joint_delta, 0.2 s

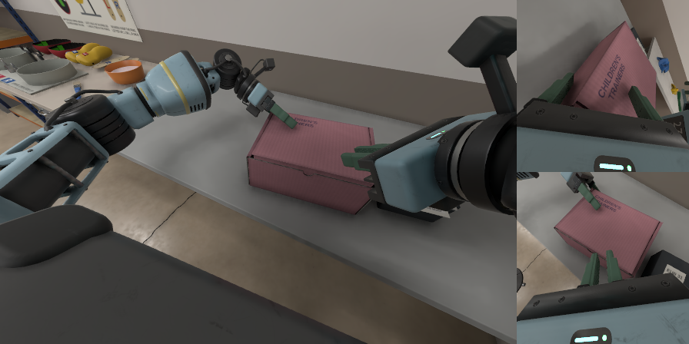R joints 136 39 -76 139 -110 79 57, 432 -51 199, 61 40 -68, 67 -72 18, 14. L joints 113 34 -75 70 -48 67 -28, 625 90 101, -4 -86 -52, -79 -28 54, 100. Torso joints 330. Base. Camera 210 26 385, 60 22 -77, 34 -94 0

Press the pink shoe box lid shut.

R518590539492559466319500 L496500497502496498498499 B500500500
